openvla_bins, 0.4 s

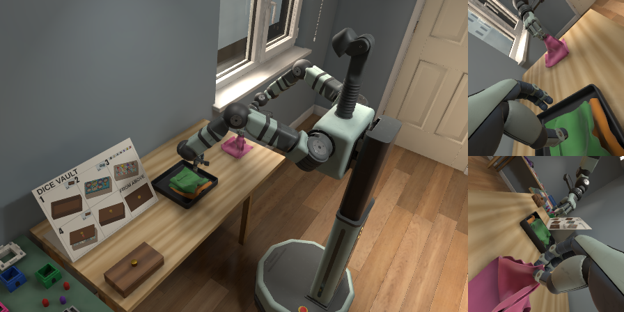R 34 -111 1896, -35 85 41, -51 19 -84, 0, tips 14 35 103, 20 46 104, 4 45 104, -8 36 47. L -154 42 1631, -6 73 68, -26 65 -71, 40, tips 13 -13 104, 20 -66 105, 5 -66 105, -9 -33 55. Base. Camera 1194, 8 -78 -62

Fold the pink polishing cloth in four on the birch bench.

132 128 137 134 120 132 0 128 128 128 128 128 128 128 128 128 128 128 128 128 128 128 128 128 128 127 128 128 128 128 128 128 128 128 128 128 128 128 128 128 128
